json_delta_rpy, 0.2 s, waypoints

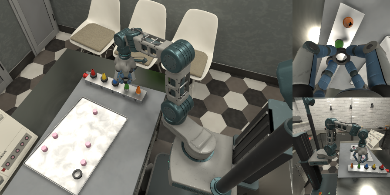R 503 -227 143, 0 0 -100, 50 86 0, 35, tips 0 -27 157, 28 0 157, 0 27 157, -26 0 157. Base. Camera 228 496 993, 13 -59 -79, -96 -28 5

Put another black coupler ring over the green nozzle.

{"arm": {"position": {"x": -1.4, "y": -7.8, "z": -55.6}, "rotation": {"roll": 0.0, "pitch": 0.0, "yaw": 2.0}, "grip": 0.13, "thumb": {"thumb_x": 0.0, "thumb_y": 7.3, "thumb_z": -2.9}, "index": {"index_x": -10.8, "index_y": 0.0, "index_z": -4.6}, "middle": {"middle_x": 0.0, "middle_y": -12.7, "middle_z": -5.3}, "ring": {"ring_x": 12.7, "ring_y": 0.0, "ring_z": -5.2}}, "base": {"forward": 0.1, "left": 0.0, "turn_left": 0.0}}
